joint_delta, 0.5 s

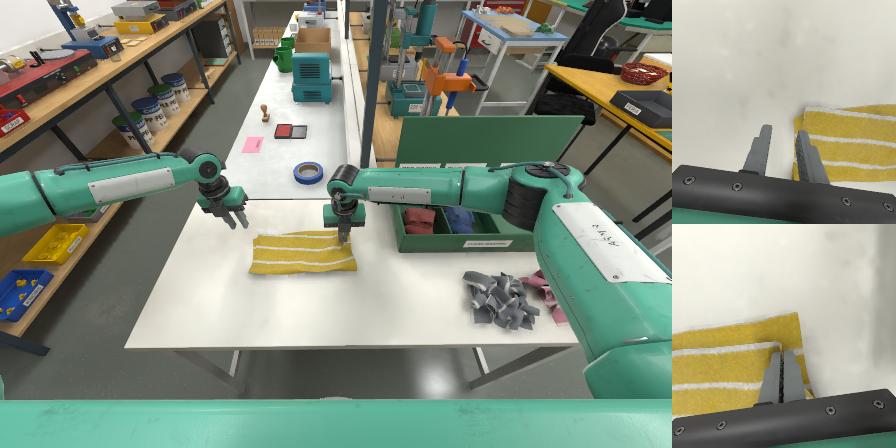R joints 80 17 -101 83 -98 75 66, 611 -22 25, 1 0 -100, 3 -100 0, 2. L joints 86 49 -102 92 93 -69 -141, 622 280 72, 0 -15 -99, -5 -99 15, 28. Torso joints 693. Base. Head 0 49. Camera 135 1 631, 66 0 -75, 0 -100 0

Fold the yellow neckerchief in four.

R503500502498503503497498 B500500500
